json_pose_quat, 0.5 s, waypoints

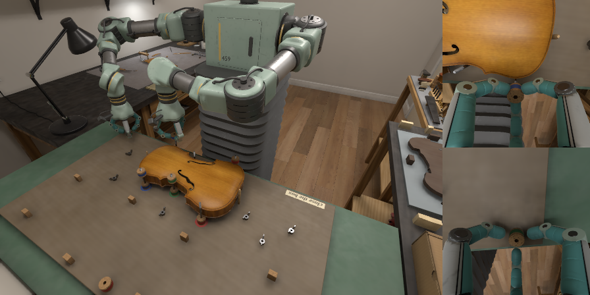R 352 -397 847, 0 0 -100, -57 -82 0, 40, tips 0 -28 132, 24 14 132, -24 14 133. L 366 -118 929, 0 0 -100, 55 -83 0, 20, tips 0 17 131, 16 -10 131, -15 -9 132. Base. Camera 845 346 1392, -68 -38 -62, -49 87 0
{"right": {"position": [0.352, -0.397, 0.847], "rotation": [0.000, -0.953, 0.301, 0.001], "gripper": 0.040, "thumb": [0.000, -0.028, 0.132], "index": [0.024, 0.014, 0.132], "middle": [-0.024, 0.014, 0.133]}, "left": {"position": [0.366, -0.118, 0.929], "rotation": [0.000, -0.958, -0.288, 0.000], "gripper": 0.020, "thumb": [0.000, 0.017, 0.131], "index": [0.016, -0.010, 0.131], "middle": [-0.015, -0.009, 0.132]}, "base": [0.000, 0.000, 0.000]}

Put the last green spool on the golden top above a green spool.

{"right": {"position": [0.352, -0.397, 0.839], "rotation": [0.004, -0.954, 0.301, -0.001], "index": [0.025, 0.015, 0.132], "middle": [-0.025, 0.015, 0.133]}, "left": {"position": [0.365, -0.117, 0.919], "rotation": [-0.001, -0.956, -0.292, 0.000], "gripper": 0.006, "thumb": [0.000, 0.012, 0.128], "index": [0.004, -0.005, 0.123], "middle": [-0.003, -0.004, 0.124]}}
